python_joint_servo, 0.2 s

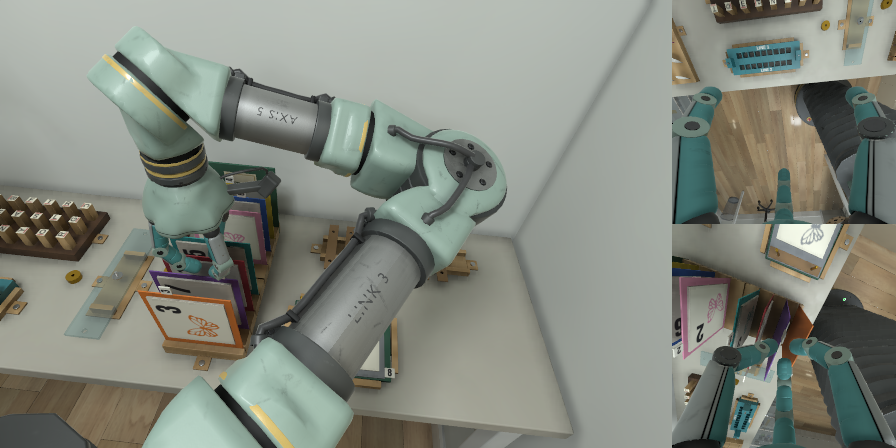R joints 100 61 -76 130 -120 132 58, 354 -278 203, 0 -1 -100, -83 56 -1, 17, tips 0 -17 147, 14 8 146, -14 8 147. L joints 124 31 -97 89 -106 127 -77, 483 166 328, 0 0 -100, 0 -100 0, 142, tips 0 82 147, 71 -41 147, -71 -41 147. Torso joints 294. Base. Camera 13 -316 595, 65 -26 -71, -32 -94 5
right.servo_j([1.753, 1.059, -1.321, 2.266, -2.087, 2.305, 1.004])
right.gripper.move(0.017)
right.move_thumb(0.000, -0.017, 0.147)
right.move_index(0.014, 0.008, 0.146)
right.move_middle(-0.014, 0.008, 0.147)
left.servo_j([2.160, 0.549, -1.694, 1.546, -1.856, 2.208, -1.336])
left.gripper.move(0.142)
left.move_thumb(0.000, 0.082, 0.147)
left.move_index(0.071, -0.041, 0.147)
left.move_middle(-0.071, -0.041, 0.147)
torso.move(0.294)
base.move(0.000, 0.000, 0.000)

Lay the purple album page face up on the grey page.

right.servo_j([1.748, 0.998, -1.323, 2.255, -2.076, 2.281, 0.955])
right.move_thumb(0.000, -0.016, 0.146)
right.move_middle(-0.014, 0.009, 0.146)
